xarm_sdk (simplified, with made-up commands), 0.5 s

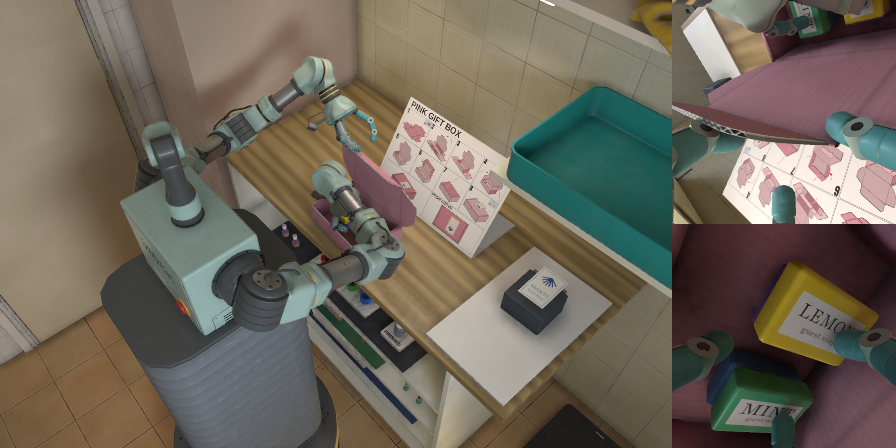R 518 71 854, 36 -1 -93, 93 -3 36, 76, tips 0 -46 147, 40 22 147, -40 23 147. L 599 142 1044, 4 -73 -69, -13 68 -72, 61, tips 0 40 145, 27 -23 145, -35 -20 146. Base. Camera -220 -846 2191, 38 53 -76, 78 -63 -5
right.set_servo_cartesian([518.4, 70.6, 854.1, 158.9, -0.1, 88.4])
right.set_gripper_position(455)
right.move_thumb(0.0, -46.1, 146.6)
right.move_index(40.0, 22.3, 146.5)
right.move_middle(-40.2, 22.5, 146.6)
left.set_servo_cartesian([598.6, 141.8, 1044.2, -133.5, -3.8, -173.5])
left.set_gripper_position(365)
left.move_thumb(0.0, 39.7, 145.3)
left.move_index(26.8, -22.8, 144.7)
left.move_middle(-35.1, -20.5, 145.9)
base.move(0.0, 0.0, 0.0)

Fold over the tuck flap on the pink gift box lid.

right.set_servo_cartesian([516.4, 70.9, 844.7, 160.1, -0.1, 87.9])
right.set_gripper_position(365)
right.move_thumb(0.0, -46.7, 147.4)
right.move_index(40.0, 19.2, 146.5)
right.move_middle(-36.1, 16.7, 146.8)
left.set_servo_cartesian([594.2, 137.6, 1033.4, -145.1, 2.2, -177.6])
left.set_gripper_position(483)
left.move_thumb(0.0, 48.0, 147.2)
left.move_index(46.8, -25.3, 147.6)
left.move_middle(-38.0, -22.1, 147.2)
base.move(0.0, 0.1, 0.0)
